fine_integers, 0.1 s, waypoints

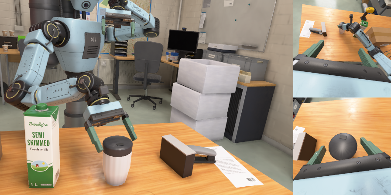R 555 -495 128, 70 -32 -64, -42 -91 -1, 110. L 351 -164 430, 42 -64 -64, -84 -54 0, 110. Camera 834 -1014 445, -35 89 -29, 92 38 9
55454,-49475,12806,26334,-5922,12365,11000,35101,-16450,42985,22229,-12073,10382,11000

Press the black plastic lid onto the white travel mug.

55480,-49474,12784,26307,-5922,12397,11000,35107,-16429,42952,22230,-12071,10383,11000
